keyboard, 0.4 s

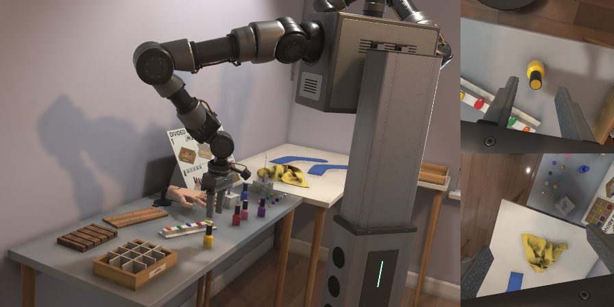R 320 121 1942, 0 100 0, -99 0 -10, 110. L 4 508 1391, 0 100 -1, -49 -1 -87, 44. Base. Camera 628, 2 23 97, 99 -10 0

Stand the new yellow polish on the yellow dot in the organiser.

L> a10 f26 w4
